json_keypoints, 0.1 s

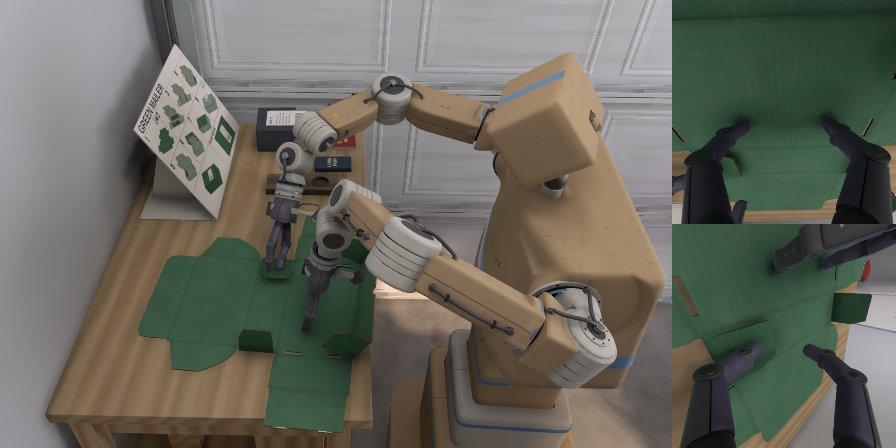R 550 -62 868, 14 65 -74, 16 73 67, 47, tips 0 -33 146, 0 30 147. L 467 26 838, 22 -1 -98, 2 100 0, 85, tips 0 53 146, 0 -48 145. Base. Camera 362 853 1825, 5 -74 -67, -100 -7 1
{"right": {"points": [533.7, -140.8, 956.9, 545.1, -86.8, 845.2, 555.9, -38.0, 890.2], "thumb": [0.0, -33.4, 146.3], "index": [0.0, 30.4, 146.7]}, "left": {"points": [440.9, 27.2, 954.7, 468.2, 78.6, 837.5, 465.7, -26.1, 837.7], "thumb": [0.0, 53.0, 145.7], "index": [0.0, -48.3, 145.2]}, "base": [0.0, 0.0, 0.000]}

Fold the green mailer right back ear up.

{"right": {"points": [533.0, -157.8, 997.9, 541.5, -103.9, 885.3, 549.4, -52.0, 933.0], "thumb": [0.0, -36.6, 147.1], "index": [0.0, 30.7, 146.8]}, "left": {"points": [441.0, 27.2, 945.0, 468.1, 78.1, 827.6, 465.0, -26.1, 828.0], "thumb": [0.0, 49.9, 146.2], "index": [0.0, -50.1, 146.3]}, "base": [0.0, 0.1, 0.000]}
